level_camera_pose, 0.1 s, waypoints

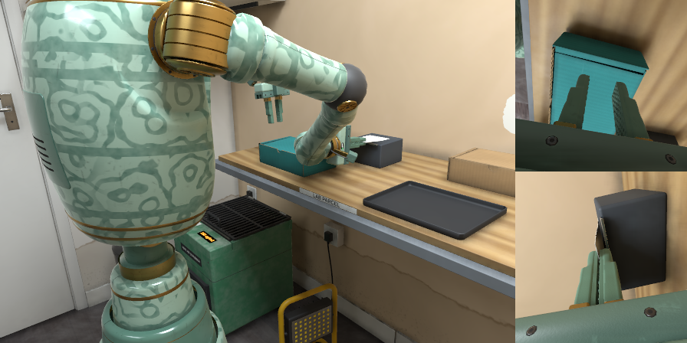R 292 293 1125, 81 9 58, -6 100 -8, 0. L 46 242 1280, 7 99 -11, 80 1 60, 27. Base. Camera 396, -2 31 95, 100 5 0
R573573531581509558494600492000 L511560570507599489580501560027 B500500500

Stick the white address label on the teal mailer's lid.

R569567529573512567495599488000 B500499500
